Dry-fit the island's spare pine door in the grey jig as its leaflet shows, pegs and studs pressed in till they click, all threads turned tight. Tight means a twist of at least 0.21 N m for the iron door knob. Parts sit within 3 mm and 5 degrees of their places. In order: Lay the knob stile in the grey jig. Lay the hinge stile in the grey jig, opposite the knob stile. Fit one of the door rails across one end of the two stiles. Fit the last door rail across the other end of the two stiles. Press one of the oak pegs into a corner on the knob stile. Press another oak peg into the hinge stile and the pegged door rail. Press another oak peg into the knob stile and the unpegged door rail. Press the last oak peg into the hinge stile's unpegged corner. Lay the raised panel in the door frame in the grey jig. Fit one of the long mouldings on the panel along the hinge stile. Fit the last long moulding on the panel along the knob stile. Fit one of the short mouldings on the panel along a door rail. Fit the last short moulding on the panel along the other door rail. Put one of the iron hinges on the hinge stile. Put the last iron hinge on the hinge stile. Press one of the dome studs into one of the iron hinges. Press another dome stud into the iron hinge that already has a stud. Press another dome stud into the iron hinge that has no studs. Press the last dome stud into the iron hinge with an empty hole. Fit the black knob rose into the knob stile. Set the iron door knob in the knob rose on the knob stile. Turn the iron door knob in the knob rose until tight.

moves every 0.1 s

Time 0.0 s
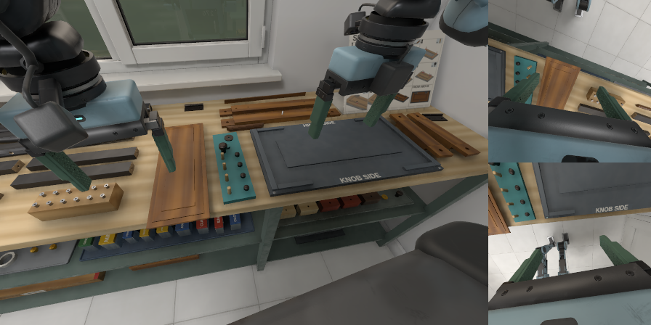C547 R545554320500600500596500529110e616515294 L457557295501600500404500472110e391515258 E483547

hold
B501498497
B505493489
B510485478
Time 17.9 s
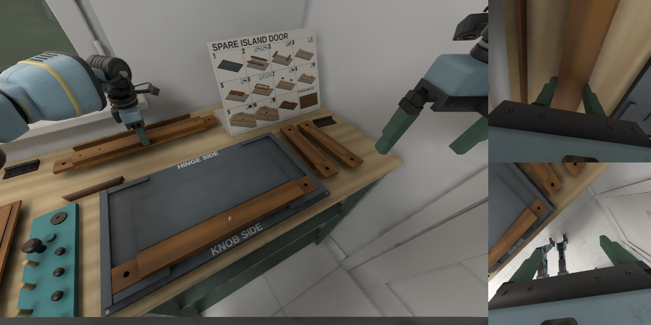C549 R569554303500600500600500500110e629515257 L418603367500600500548500412047e400540293 E500549

L511477468500499500500
L522490460500504500500
L534497458499511500500
L545496462499517500500e493491494
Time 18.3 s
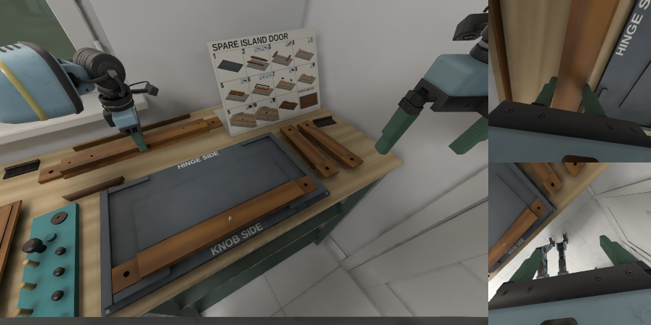C549 R569553303500600500600500500110e630515257 L427597352500600501543501410047e388535285 E500549

L554496469499516500500e506491503
L559496477500509500500e517493511
L559497485500500499500e525495516
L556498493500493499500
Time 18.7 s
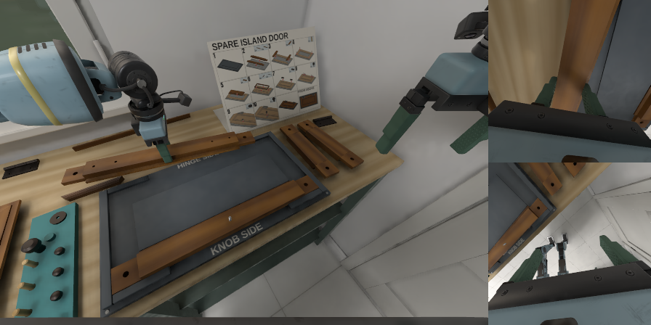C549 R569553303500600500600500500110e629515257 L447595342500600501530501405047e394531289 E500549

L548502498500490500500
L541507500500490500500
L529511500500493499500
L517514500500496499500
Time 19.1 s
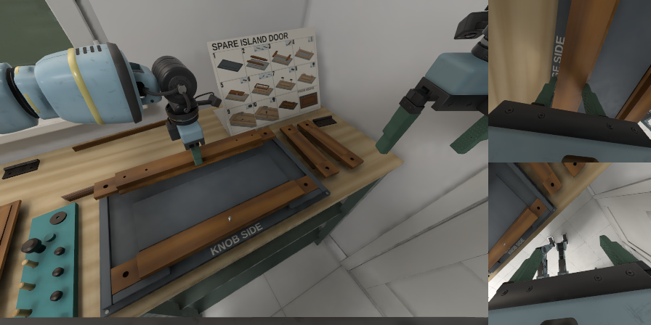C549 R569553303500600500600500500110e629515257 L467597341500600500543500410047e406532295 E500549

L507511500500498500500
L502505500
hold
L500499500
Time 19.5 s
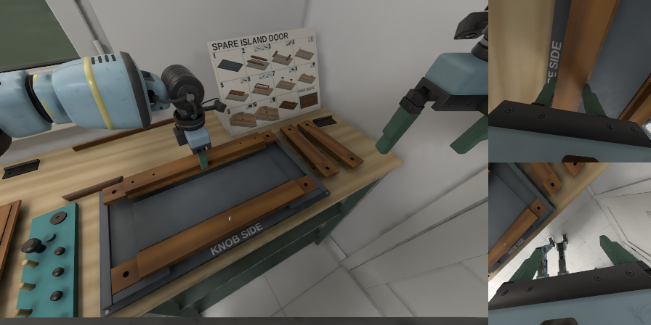C549 R569553303500600500600500500110e629515257 L470601341500600500546500411047e408534296 E500549

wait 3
L500501499
L499503498499500501500
L499504498499500502500
L500504499
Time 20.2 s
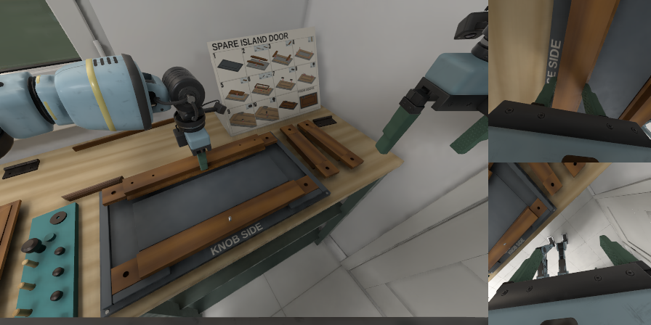C549 R569553303500600500600500500110e630515257 L469602340499600499546500411047e408534296 E500549

L500505500
L500505500
L501502501
L502500502
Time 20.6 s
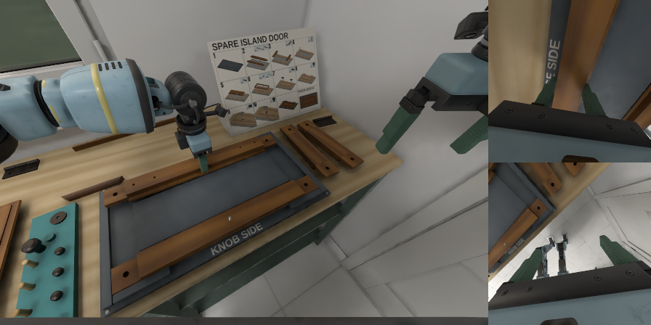C549 R569553303500600500600500500110e630515257 L470604340498600499546500411047e409535296 E500549

L502502501501500499500
L500504500501500498500
L499502501
L498500502
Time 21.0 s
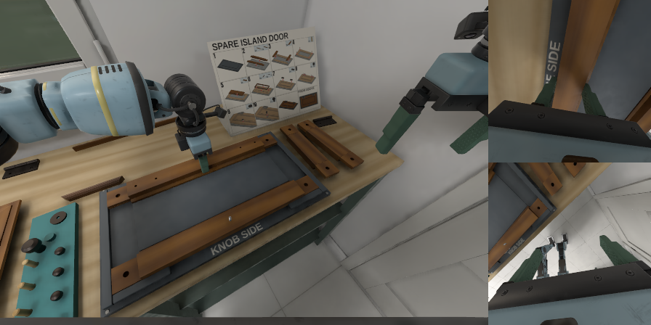C549 R569553303500600500600500500110e630515257 L470606341500600500546500411047e408536296 E500549

L498501501
L499503500
L500504500
L500503500
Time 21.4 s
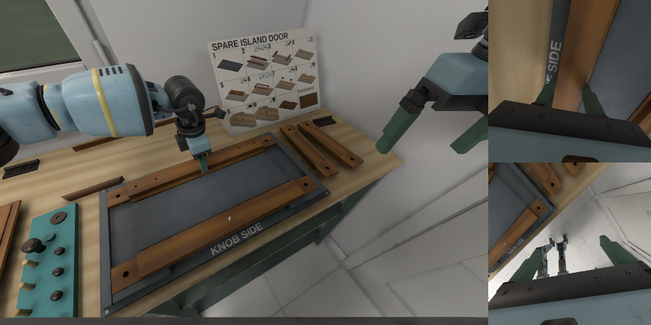C549 R569553303500600501600500500110e629515257 L469607341500600500546500411047e408537296 E500549

hold
hold
L500501500500500500512
hold
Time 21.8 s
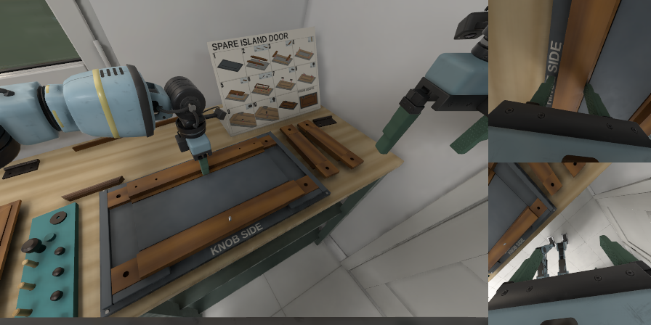C549 R569553303500600501600500500110e629515257 L469607341500600500546500411059e408537296 E500549

hold
hold
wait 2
R497509511500498500460 L500490500
R493519524500495500460 L500479500500500499500
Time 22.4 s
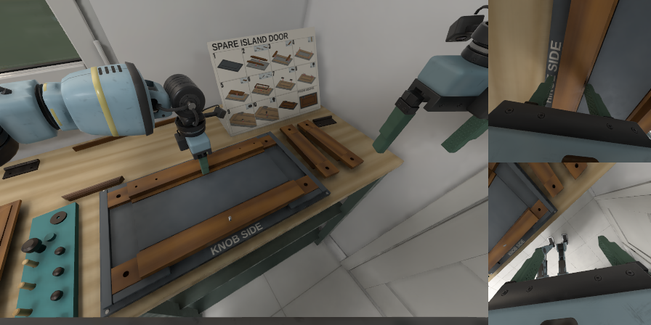C549 R568556306500600500600500502098e629515259 L469604341500600500546500411059e408537296 E500549

R489529536500492500463 L500473500500499499500
R486535544500491500500e481507529 L500474500e499484498
R485540549500490500500e476508532 L500477500
R485542552501489500500 L500483500
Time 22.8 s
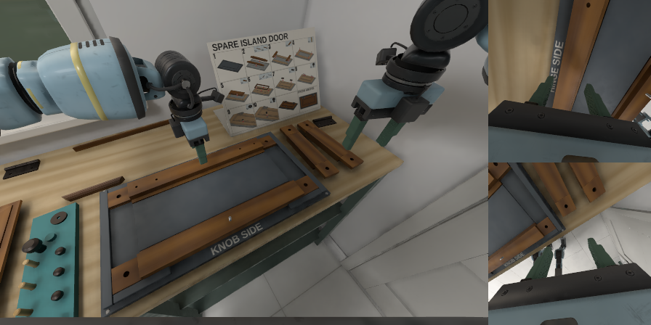C549 R562571325500600500599500516068e621519271 L469594341501600500546500411059e407531295 E500549

R485543553501489500500 L499492500
R484542552501489500500
R484542551501490500500 L500499500
R485540548501490500500e462519528
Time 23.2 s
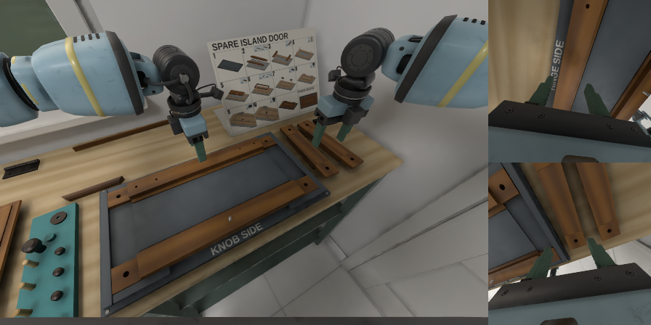C549 R556590347500600500595500531068e607528285 L469593341501600500546500411059e407530295 E500549

R487536541501491500500
R490530534501493500500
R493526524501495500500
R495519516501497501500
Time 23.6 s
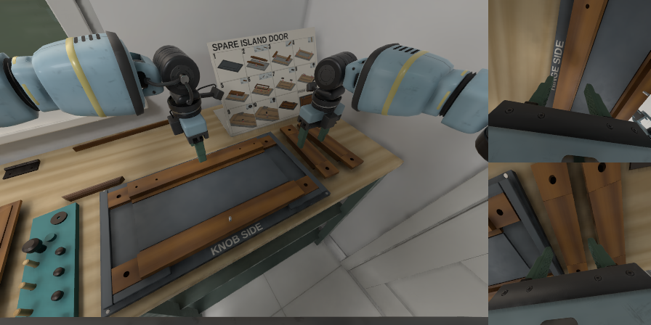C549 R553601359500600500592500540068e593536294 L469593341501600500546500411059e407530295 E500549

R498511508
L500500500
hold
R500499501
hold
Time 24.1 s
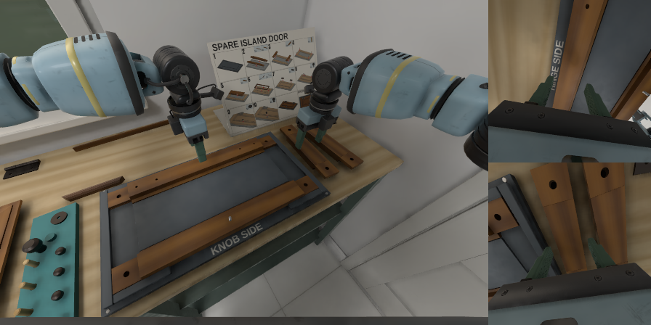C549 R552604361500600500591500541068e591538295 L469593341501600500546500411059e407530295 E500549

hold
hold
R499508500501499499500
R499515500
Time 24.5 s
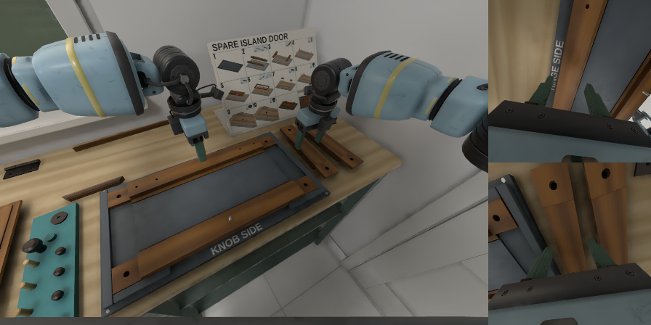C549 R552606361500600501591499541068e591538295 L469593341501600500546500411059e407530295 E500549

R499517500
R500512500
R500506500
R501502500
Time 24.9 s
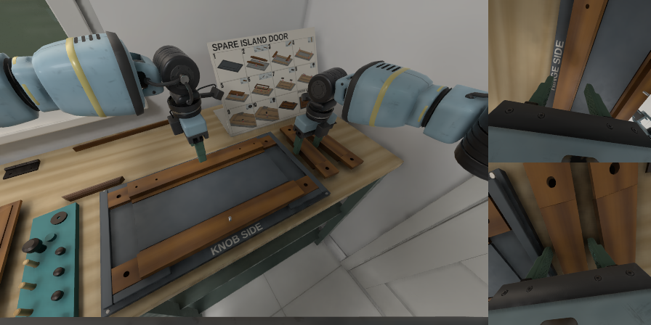C549 R552610361500600501591499541068e591541295 L469593341501600500546500411059e407530295 E500549

hold
R500500500500500499460
R500500500500500499460
R500500500500500500460
R500500500500500500460
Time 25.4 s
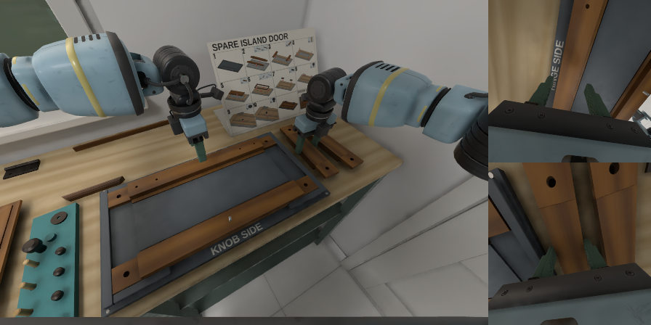C549 R552611361501600501591498541052e591541295 L469593341501600500546500411059e407530295 E500549

R500500500500500500490
R500500500500500500490
R500500500500500500490
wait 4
R500491500
R499481499e502486498
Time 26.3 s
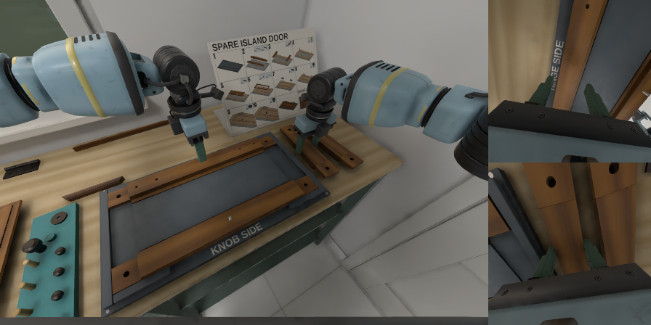C549 R552610361501600501591498541052e591541295 L469593341501600500546500411059e407530295 E500549

R492473494500499501500
R483472487500498501500
R473479480500497500500
R466489475500497500500
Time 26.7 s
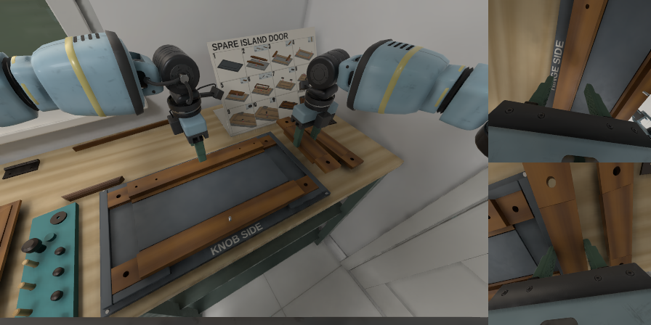C549 R545599356500600502590499544052e592534294 L469593341501600500546500411059e407530295 E500549

R467497475499497500500
R472500479499497500500
R479505485e493497502
R487508490500499500500e496499501
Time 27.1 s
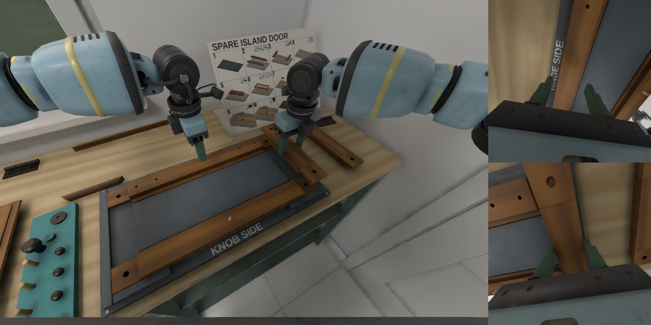C549 R534598347500600501588499547052e589532295 L469593341501600500546500411059e407530295 E500549

R494506496
hold
R500500500
hold
hold
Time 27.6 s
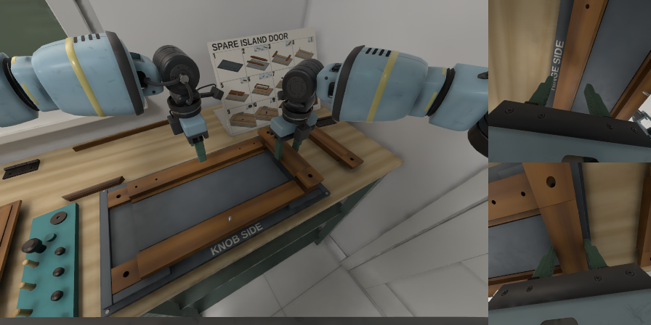C549 R531601346500600501588499547052e589533295 L469593341501600500546500411059e407530295 E500549

hold
R500501500
R499504500
R499506500
R499506500
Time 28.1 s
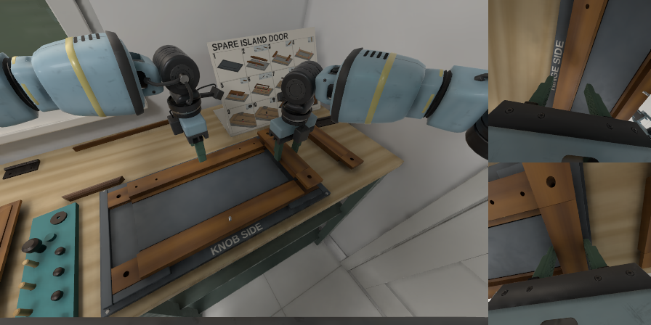C549 R531602346501600501588499547052e588534295 L469593341501600500546500411059e407530295 E500549

R500505500
R500505500
R500504500
R500503500
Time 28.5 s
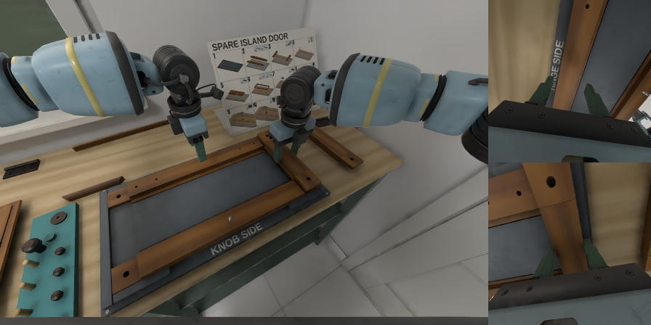C549 R531604346500600501588499547052e588535295 L469593341501600500546500411059e407530295 E500549

R500502500
R500502500
R499501499
R498500499
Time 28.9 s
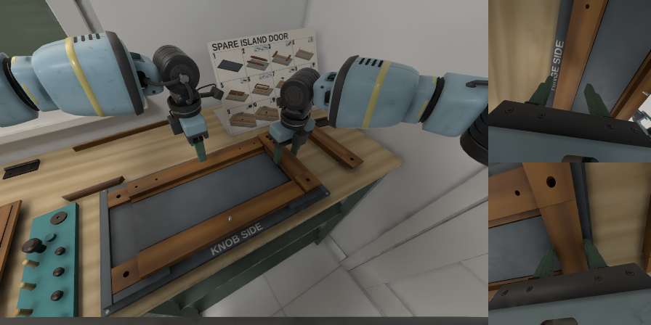C549 R531605346501600501588499547052e588535295 L469593341501600500546500411059e407530295 E500549

R498501499
R500502500
R501501500
R502500500
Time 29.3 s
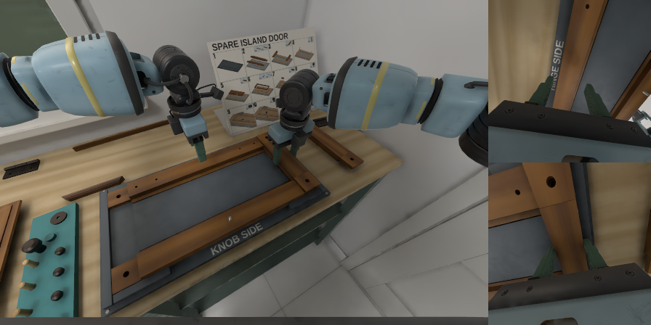C549 R530606345500600501588499547052e588536296 L469593341501600500546500411059e407530295 E500549

R501502500
R501504500
R500505500500499500500
R500504500
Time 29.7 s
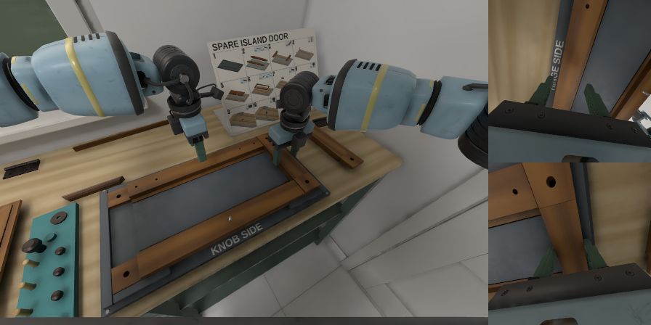C549 R531607345500600501588500547052e588536296 L469593341501600500546500411059e407530295 E500549

hold
hold
R500501501500500500513
hold
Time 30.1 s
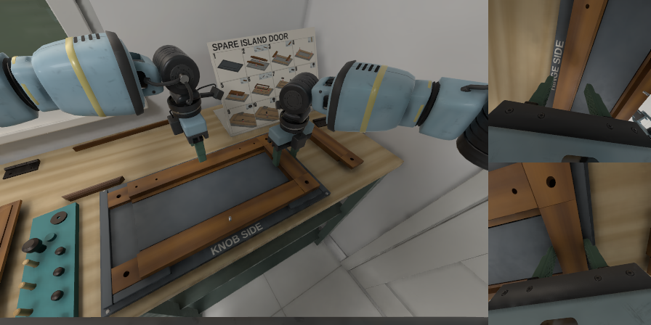C549 R531607345500600501588499548053e588537296 L469593341501600500546500411059e407530295 E500549

R500501500
hold
hold
hold
R502488501
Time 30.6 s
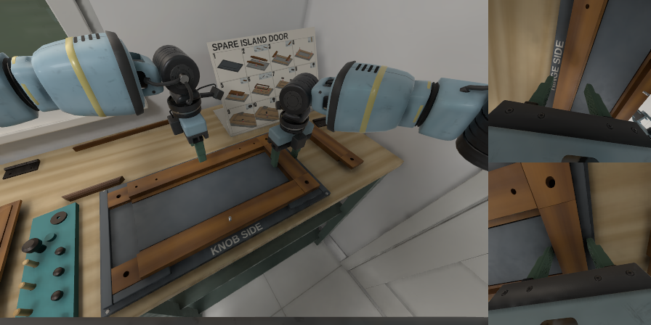C549 R531608345500600501588499548065e588537296 L469593341501600500546500411059e407530295 E500549

R507477503500500500504
R520478511e508487496
R535487520500499500500
R546495527
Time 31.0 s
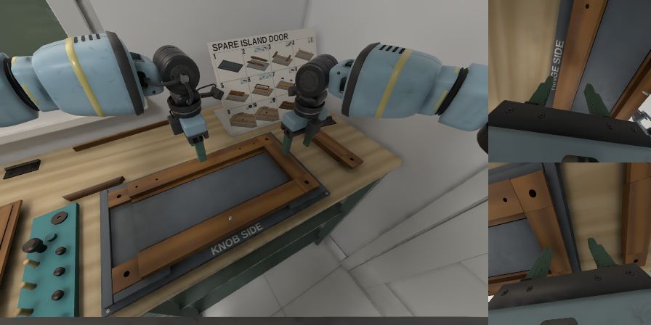C549 R542600352500600501588499548069e592533294 L469593341501600500546500411059e407530295 E500549

R550500529500499501500
R549502527
R544503525500499500500
R538505522e498505501
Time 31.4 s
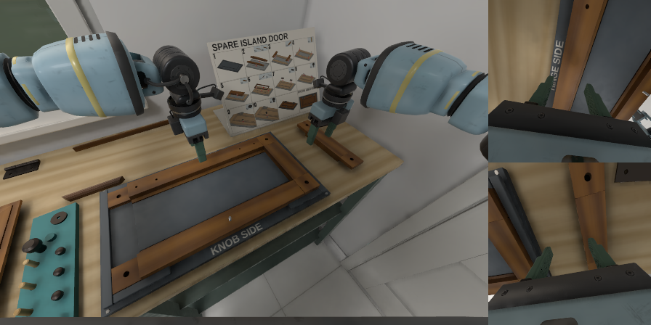C549 R562601363499600500587500549069e595537293 L469593341501600500546500411059e407530295 E500549

R531507518
R522508513
R515509509
R507506505
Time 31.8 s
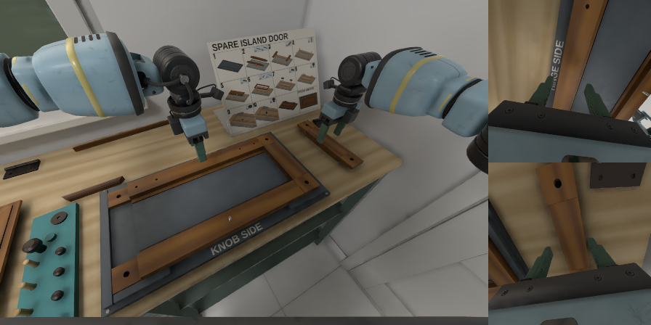C549 R571604368500600500587500549069e593540294 L469593341501600500546500411059e407530295 E500549

R502502502
hold
hold
hold
R501507501501499500500
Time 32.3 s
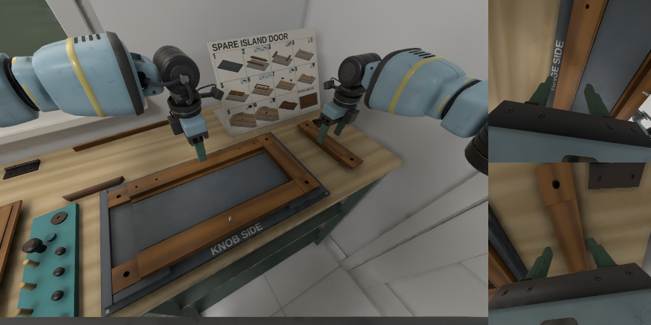C549 R571604368500600501587499550069e593540294 L469593341501600500546500411059e407530295 E500549

R502514502501499499500
R502516501
R500512501
R500506500
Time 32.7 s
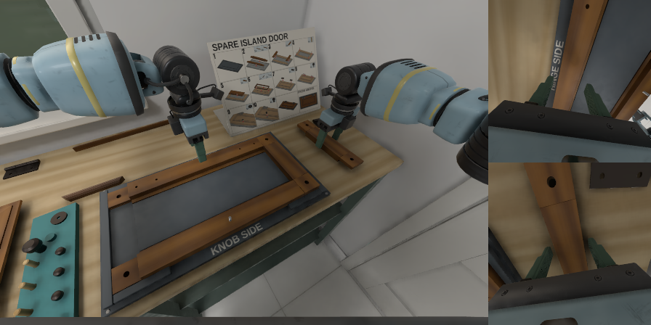C549 R571610369501600502586498550069e593543294 L469593341501600500546500411059e407530295 E500549

R500502500
hold
R500500500500500500460
R500500500500500500460
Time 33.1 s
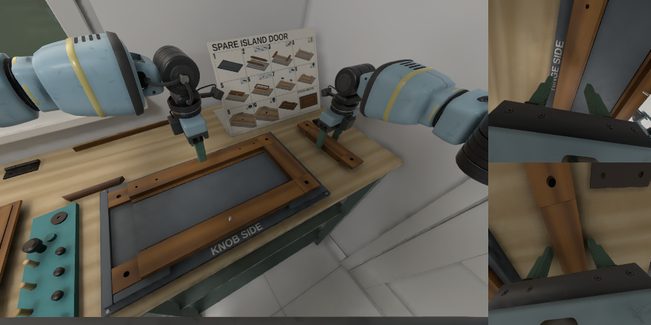C549 R572610369501600502586498550067e593543294 L469593341501600500546500411059e407530295 E500549

R500500500500500500460
R500500500500500500460
R500500500500500500490
R500500500500500500490
R500500500500500500490
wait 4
R499491497500498500500
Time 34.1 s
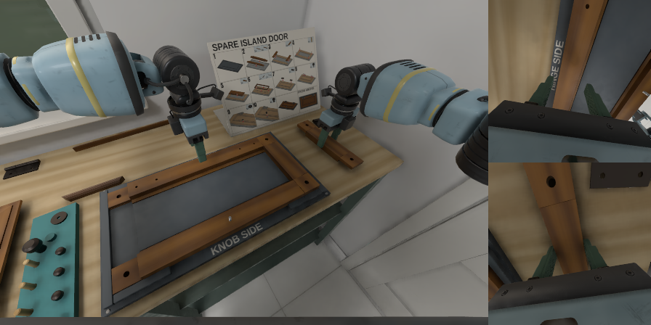C549 R572610369501600502586498550052e593543294 L469593341501600500546500411059e407530295 E500549

R499481493500497500500
R498474483500493500500e521480490
R497473472500488500500
R497475464500485500500
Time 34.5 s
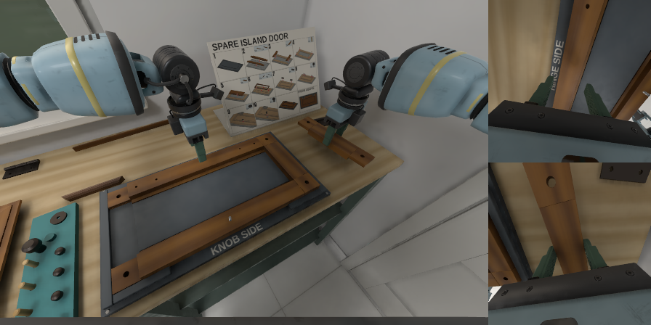C549 R571601362501600502581498559052e601536290 L469593341501600500546499411059e407530295 E500549

R496479462499484500500
R496488467499486500500
R497496474499489500500e517494488
R498500485499493500500
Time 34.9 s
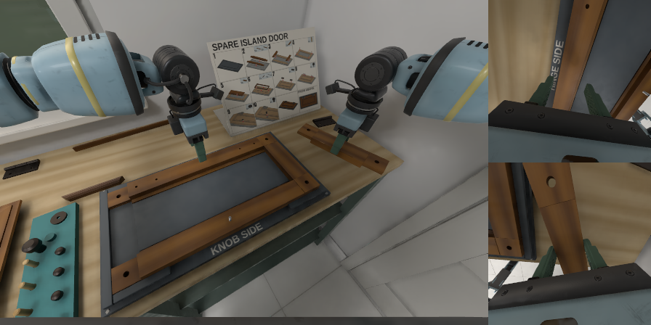C549 R569595347501600502566498575052e612532283 L469593341501600500546500411059e407530295 E500549

hold
hold
R500500500
hold
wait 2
